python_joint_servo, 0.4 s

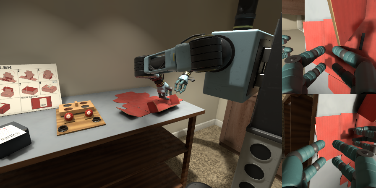R joints 62 64 -76 80 -61 71 94, 494 -288 62, -1 62 -79, 0 79 62, 12, tips 19 -14 131, 19 14 131, -19 13 131, -19 -14 131. L joints 76 6 -100 67 -75 42 141, 494 -151 39, 0 -61 -79, -1 79 -61, 11, tips 19 14 131, 19 -14 131, -19 -14 131, -19 14 131. Torso joints 659. Base. Camera -147 684 385, 71 -64 -30, -66 -75 2
right.servo_j([1.090, 1.123, -1.319, 1.390, -1.059, 1.245, 1.633])
right.gripper.move(0.012)
right.move_thumb(0.019, -0.014, 0.131)
right.move_index(0.019, 0.014, 0.131)
right.move_middle(-0.019, 0.013, 0.131)
right.move_ring(-0.019, -0.014, 0.131)
left.servo_j([1.334, 0.096, -1.740, 1.168, -1.306, 0.737, 2.460])
left.gripper.move(0.011)
left.move_thumb(0.019, 0.014, 0.131)
left.move_index(0.019, -0.014, 0.131)
left.move_middle(-0.019, -0.014, 0.131)
left.move_ring(-0.019, 0.014, 0.131)
torso.move(0.659)
base.move(0.000, 0.000, 0.000)

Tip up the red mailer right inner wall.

right.servo_j([1.026, 1.069, -1.336, 1.324, -1.063, 1.184, 1.571])
right.move_index(0.019, 0.013, 0.131)
right.move_ring(-0.019, -0.015, 0.131)
left.servo_j([1.291, 0.078, -1.746, 1.119, -1.305, 0.718, 2.417])
left.move_thumb(0.019, 0.013, 0.131)
left.move_ring(-0.019, 0.013, 0.131)
